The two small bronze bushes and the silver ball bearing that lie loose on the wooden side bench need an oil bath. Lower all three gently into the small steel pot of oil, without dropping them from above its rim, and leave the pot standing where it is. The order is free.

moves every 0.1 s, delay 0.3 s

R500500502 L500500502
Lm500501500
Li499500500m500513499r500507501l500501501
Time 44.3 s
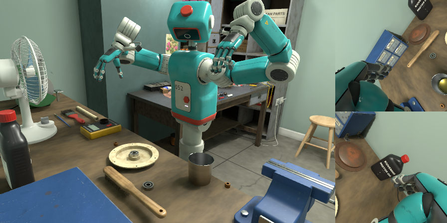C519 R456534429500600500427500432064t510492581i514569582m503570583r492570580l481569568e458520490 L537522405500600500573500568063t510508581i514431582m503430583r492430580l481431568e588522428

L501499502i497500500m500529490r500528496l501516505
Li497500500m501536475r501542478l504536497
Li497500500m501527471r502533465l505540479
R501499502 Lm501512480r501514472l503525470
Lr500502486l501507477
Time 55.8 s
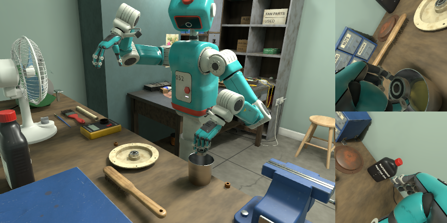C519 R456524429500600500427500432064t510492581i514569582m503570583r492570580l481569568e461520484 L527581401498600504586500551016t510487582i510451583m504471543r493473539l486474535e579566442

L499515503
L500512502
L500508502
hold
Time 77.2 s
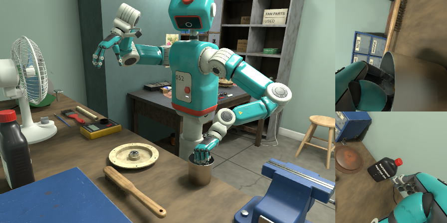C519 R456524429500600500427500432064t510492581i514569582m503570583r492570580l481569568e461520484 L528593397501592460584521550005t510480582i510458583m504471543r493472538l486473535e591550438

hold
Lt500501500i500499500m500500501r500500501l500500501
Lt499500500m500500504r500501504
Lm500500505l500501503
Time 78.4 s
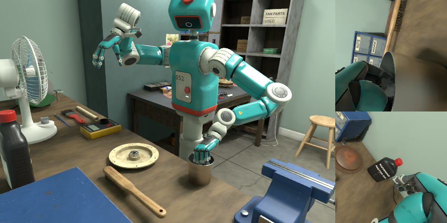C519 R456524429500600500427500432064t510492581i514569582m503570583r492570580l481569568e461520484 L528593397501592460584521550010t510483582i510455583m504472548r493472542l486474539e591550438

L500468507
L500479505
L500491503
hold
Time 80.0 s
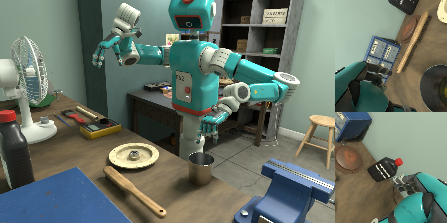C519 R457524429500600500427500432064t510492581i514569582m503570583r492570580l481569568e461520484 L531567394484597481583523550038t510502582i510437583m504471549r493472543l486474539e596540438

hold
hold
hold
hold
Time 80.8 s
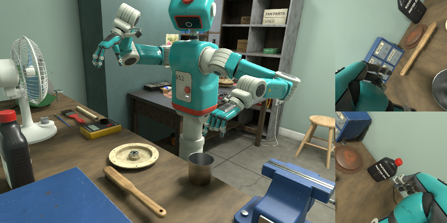C519 R456524429500600500427500432064t510492581i514569582m503570583r492570580l481569568e461520484 L533563391479597487583525550038t510502582i510436583m504471549r493472543l486474539e596539438

hold
hold
hold
hold
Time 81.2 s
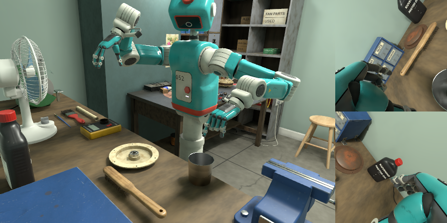C519 R456524429500600500427500432064t510492581i514569582m503570583r492570580l481569568e461520484 L533563391479597487583525550038t510502582i510436583m504471549r493472543l486474539e596539438

hold
hold
hold
hold
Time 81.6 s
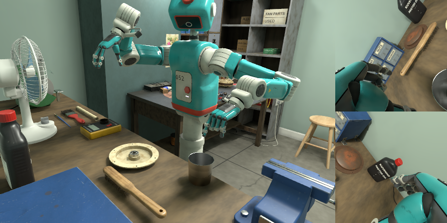C519 R456524429500600500427500432064t510492581i514569582m503570583r492570580l481569568e461520484 L533563391479597487583525550038t510502582i510436583m504471549r493472543l486474539e596539438

hold
hold
hold
hold
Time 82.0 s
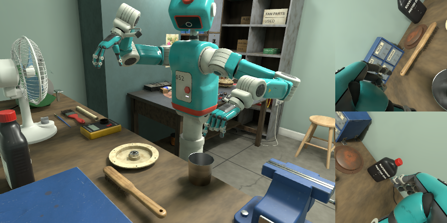C519 R456524429500600500427500432064t510492581i514569582m503570583r492570580l481569568e461520484 L533563391479597487583525550038t510502582i510436583m504471549r493472543l486474539e596539438

done
